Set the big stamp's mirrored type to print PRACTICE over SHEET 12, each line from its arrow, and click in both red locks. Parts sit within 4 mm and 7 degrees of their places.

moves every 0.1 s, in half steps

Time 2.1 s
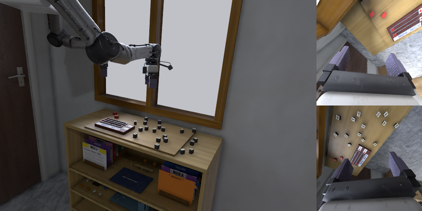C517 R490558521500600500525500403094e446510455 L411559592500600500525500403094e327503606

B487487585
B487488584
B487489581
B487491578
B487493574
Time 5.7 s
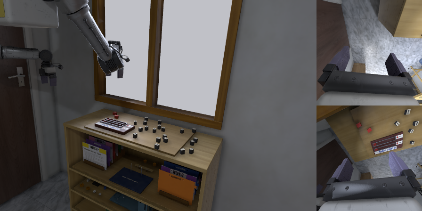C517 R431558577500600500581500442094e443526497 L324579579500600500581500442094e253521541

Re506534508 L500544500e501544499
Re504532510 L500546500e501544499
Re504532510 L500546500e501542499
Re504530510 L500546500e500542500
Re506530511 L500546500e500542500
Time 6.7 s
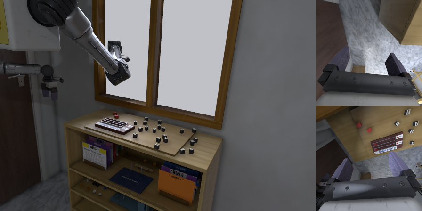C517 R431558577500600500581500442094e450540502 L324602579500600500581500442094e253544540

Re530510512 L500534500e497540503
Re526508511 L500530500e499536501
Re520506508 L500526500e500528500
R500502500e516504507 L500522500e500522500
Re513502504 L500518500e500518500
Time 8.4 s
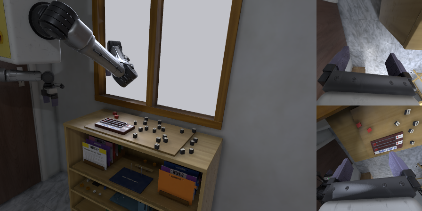C517 R431558577500600500581500442094e459542506 L324612579500600500581500442094e253555541

Re511502505 L500518500e500518500
R500498500e513502507 L500520500e500522500
R500498500e514502508 L500524500e500526500
Re516502510 L500528500e500528500
Re516502510 L500532500e500532500
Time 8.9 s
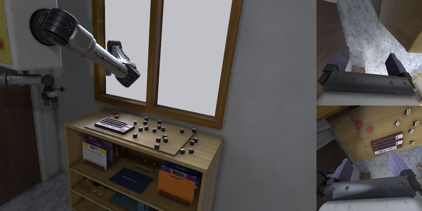C517 R431558577500600500581500442094e462542507 L325618579500600500581500442094e253562541

Re517502508 L500536500e500536500
Re517502511 L500538500e500538500
Re517502511 L500540500e500540500
Re516502510 L500542500e500542500
Re516502510 L500544500e500542500
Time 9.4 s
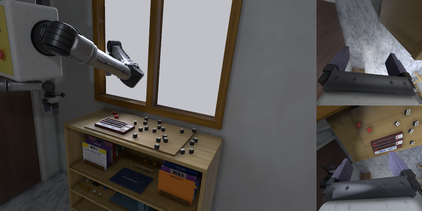C517 R431558577500600500581500442094e466543510 L324628579500600500581500442094e253572541

Re514502508 L500546500e500544500
Re513502510 L500546500e500544500
Re511502508 L500546500e501544499
Re511500508 L500546500e501544499
Re510502507 L500546500e501544499
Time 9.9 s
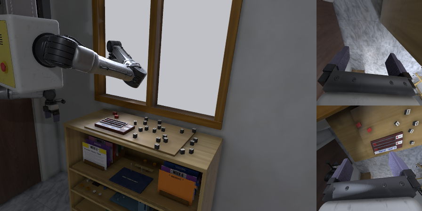C517 R431558577500600500581500442094e470543512 L324639579500600500581500442094e253583540

Re507502507 L500546500e500544500
Re507504507 L500544500e500542500
Re506504506 L500542500e500542500
Re506504506 L500540500e500542500
Re504504504 L500536500e499542501
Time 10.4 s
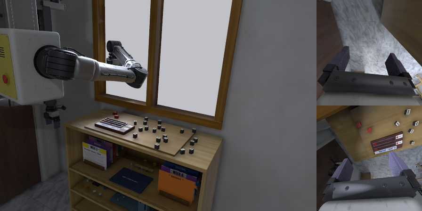C517 R431558577500600500581500442094e472544514 L324652579500600500581500442094e253595540

Re503506506 L500534500e497540503
Re501506504 L500532500e497536503
Re500504503 L500528500e499530501
R500502500e501502501 L500522500e500524500
Re501502501 L500520500e501520499
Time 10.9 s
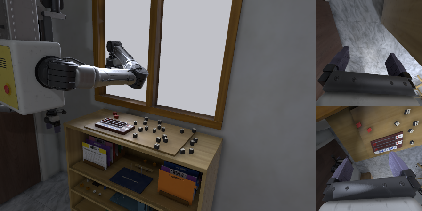C517 R431558577500600500581500442094e472545515 L324659579500600500581500442094e253603541

L500516500e501516499
L500512500e500512500
L500508500
hold
hold
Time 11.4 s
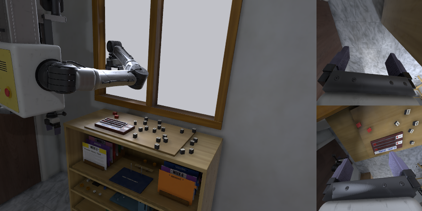C517 R431558577500600500581500442094e472546515 L324662579500600500581500442094e253606541

hold
R528522485500496500460e533488468
R556544471500494500460e562474438
R581558456500492500460e576462418
R588566452500492500500e570478412
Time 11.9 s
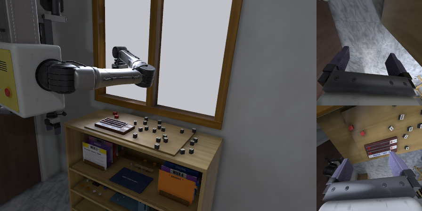C517 R441566571500600500584500445094e482541505 L325662579500600500581500442094e253606541

R591566452500490500500e559506415
R591568452500490500460e549524420
R590568450500490500460
R590568450500490500461
R591568452500490500500
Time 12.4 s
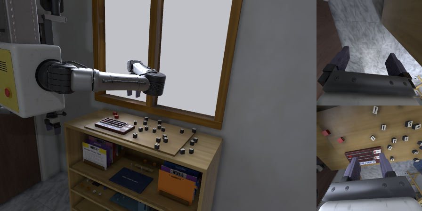C517 R467585557500600500589500454046e495547483 L325662579500600500581500442094e253606541

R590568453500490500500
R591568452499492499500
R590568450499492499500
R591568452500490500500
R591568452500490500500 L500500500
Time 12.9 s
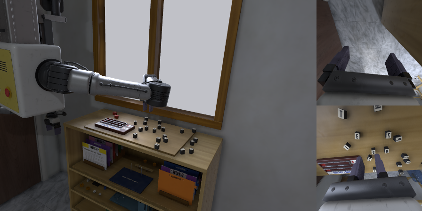C517 R488601546500600500592500461029e500554465 L325662579500600500581500442094e253606541

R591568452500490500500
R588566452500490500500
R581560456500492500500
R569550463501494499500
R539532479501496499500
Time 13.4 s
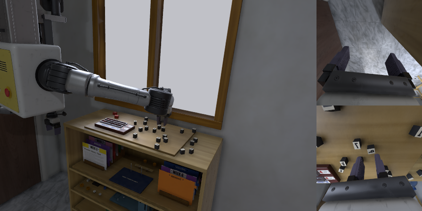C517 R511619533500600500595500469029e501559453 L325662579500600500581500442094e253606541

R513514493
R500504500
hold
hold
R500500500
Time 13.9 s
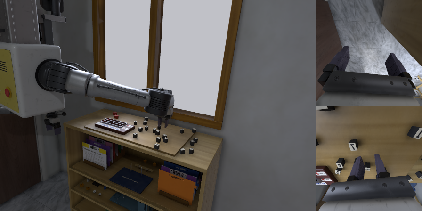C517 R512620533500600500595500469029e501560453 L325662579500600500581500442094e253606541

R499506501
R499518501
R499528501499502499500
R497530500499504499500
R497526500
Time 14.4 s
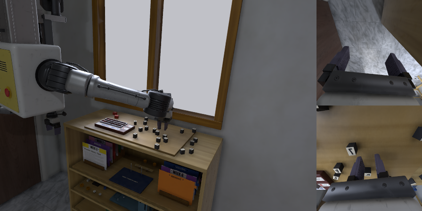C517 R511625533501600500594499467029e500562454 L324662579500600500581500442094e253606541

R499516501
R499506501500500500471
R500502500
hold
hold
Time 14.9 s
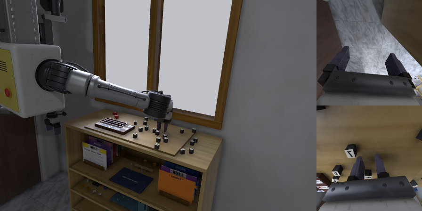C517 R511627533501600500594499467027e500563454 L325662579500600500581500442094e253606541

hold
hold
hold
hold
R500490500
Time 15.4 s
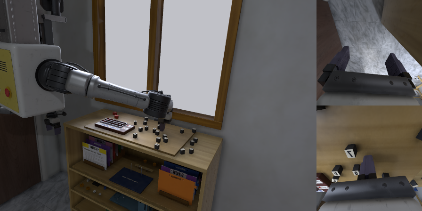C517 R511627533501600500594499467000e500563454 L325662579500600500581500442094e253606541

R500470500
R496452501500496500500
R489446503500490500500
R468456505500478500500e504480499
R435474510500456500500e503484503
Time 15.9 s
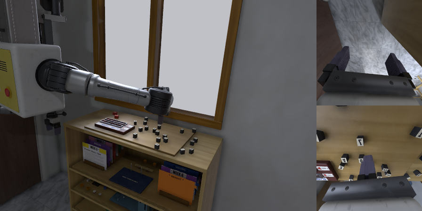C517 R507615534501600500598499479000e501559453 L325662579500600500581500442094e253606541

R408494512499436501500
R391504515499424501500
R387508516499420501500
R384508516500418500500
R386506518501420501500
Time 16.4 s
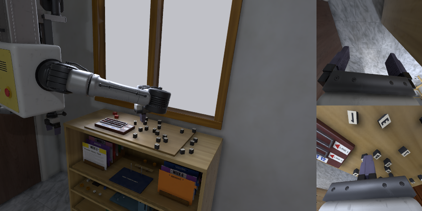C517 R478616538501600500588499547000e500560459 L325662579500600500581500442094e253606541

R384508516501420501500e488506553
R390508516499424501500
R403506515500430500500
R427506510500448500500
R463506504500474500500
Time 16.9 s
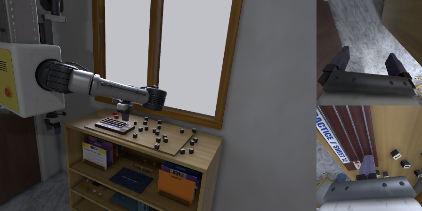C517 R454618541501600500547500588000e497562472 L324662579500600500581500442094e253606541

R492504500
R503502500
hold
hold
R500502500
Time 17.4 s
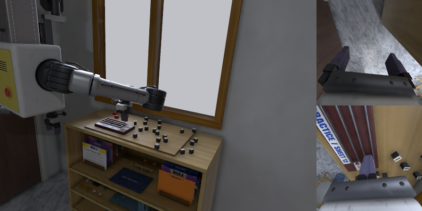C517 R454618541500600500546500589000e496563472 L324662579500600500581500442094e253606541

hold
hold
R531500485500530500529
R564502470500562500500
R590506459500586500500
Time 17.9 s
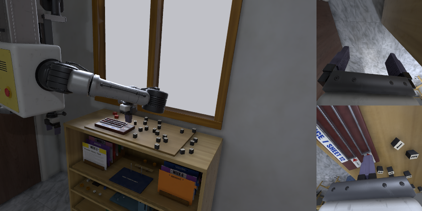C517 R460619539500600500564500577000e498563467 L324662580500600500581500442094e253606541

R600506454500596500500
R602506454500600500500e514488422
R602506454500600500500e510486429
R601506453500600500500e506488433
R601506453500600500500
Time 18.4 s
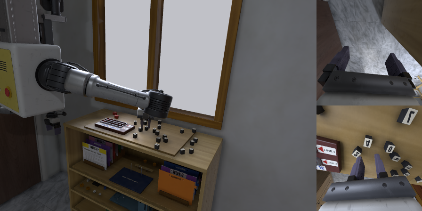C517 R489621525500600500599500488029e501561447 L325662579500600500581500442094e253606541

R591504457500590500500
R576504465500574500500
R545506479500546500500
R517506494
hold
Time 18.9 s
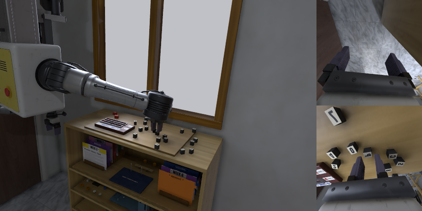C517 R502622519500600500584500446029e501560439 L325662579500600500581500442094e253606541

hold
hold
hold
R497516500500498500500
R497530500
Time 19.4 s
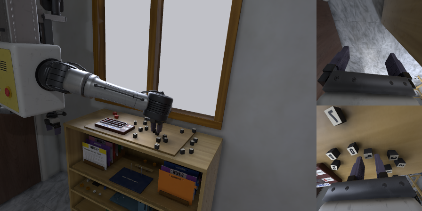C517 R502624519500600500585500447029e501560439 L325662579500600500581500442094e253606541

R497526500500498500500
R500512500500498500471
hold
hold
hold
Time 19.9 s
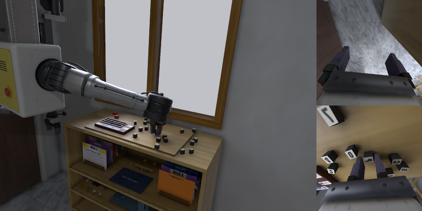C517 R502627519500600500585500448024e500562440 L325662579500600500581500442094e253606541

hold
hold
R500496500
R500480500
R499460501
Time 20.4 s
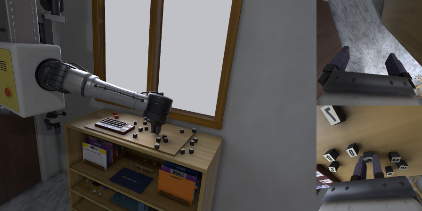C517 R502625519500600500585500448019e500561439 L324662579500600500581500442094e253606541

R494448503500494500500
R483448509500482500500
R459466519500458500500e505486518
R434486531500434500500
R416500538500418500500
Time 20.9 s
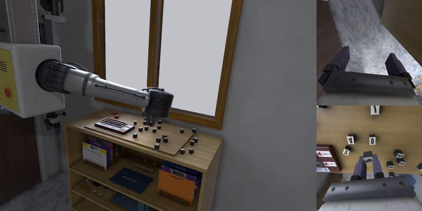C517 R492615524500600500598500481019e501558442 L325662579500600500581500442094e253606541

R410504541500410500500
R407506541500406500500
R407508541500406500500e493510565
R407508541500406500500e490506571
R409508543500408500500
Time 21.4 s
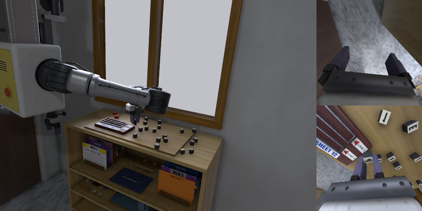C517 R467617535501600500579499562019e500561458 L325662579500600500581500442094e253606541

R416506538500416503500
R430506533500430503500
R459506519500458500500
R486506506
R501504499500498500500
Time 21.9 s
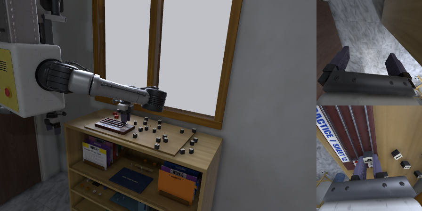C517 R455618540500600500547500589019e497563471 L324662579500600500581500442094e253606541

hold
hold
hold
R503500500
R507502496
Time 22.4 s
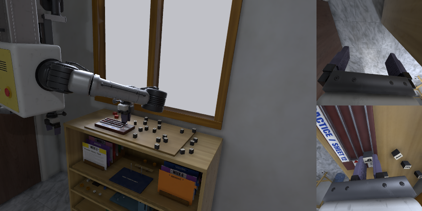C517 R456619540500600500546500589019e497563470 L324662579500600500581500442094e253606541

R507506496
R504508499
R503510500
R501510499
R504512496
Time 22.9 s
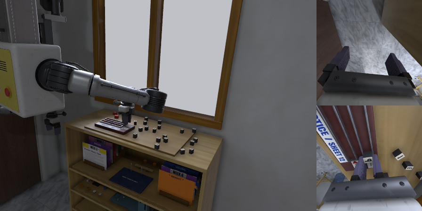C517 R457621540500600500546500589019e497564469 L324662579500600500581500442094e253606541

hold
R504504499
hold
hold
R501500499500500500500
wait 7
R500500500500500500510
hold
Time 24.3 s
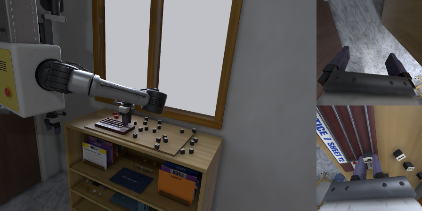C517 R457622539499600500546500589019e497564469 L324662579500600500581500442094e253606541

hold
hold
hold
R501486499
R504466499500500497500
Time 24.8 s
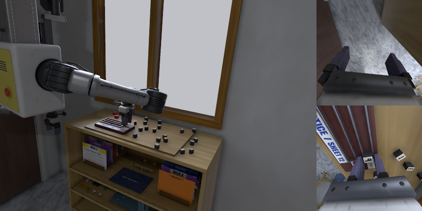C517 R457621539499600500546500589029e497564468 L324662579500600500581500442094e253606541

R517460488500488497500
R531468474500472500500
R551484452499452501500
R571500435500432500500
R582512426500422500500
